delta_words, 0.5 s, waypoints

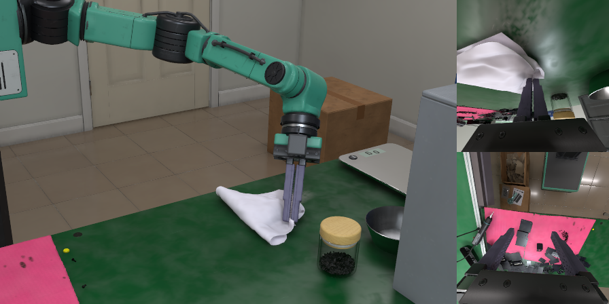R -579 256 678, 0 100 0, 85 0 53, 80. L 116 507 913, -11 82 -56, 99 1 -17, 2. Camera 523, 1 39 92, 100 -2 0

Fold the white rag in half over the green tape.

R right 0 L left 1 up 2 away 1 tipaway 1 cw 1 open 14
